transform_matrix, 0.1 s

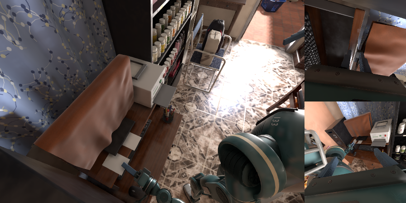R 278 -100 428, 8 92 -37, 96 -17 -22, 110. L 232 583 3, 82 57 0, 0 0 100, 24. Camera 52 517 719, 55 -20 -81, -35 -94 0
right matrix: 0.265 0.961 0.081 0.278 0.341 -0.172 0.924 -0.100 0.902 -0.218 -0.373 0.428; gripper: 0.110
left matrix: -0.572 0.005 0.820 0.232 0.820 0.001 0.572 0.583 0.002 1.000 -0.005 0.003; gripper: 0.024

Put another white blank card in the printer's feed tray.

left matrix: -0.570 0.004 0.822 0.231 0.822 0.001 0.570 0.583 0.001 1.000 -0.004 0.003; gripper: 0.015
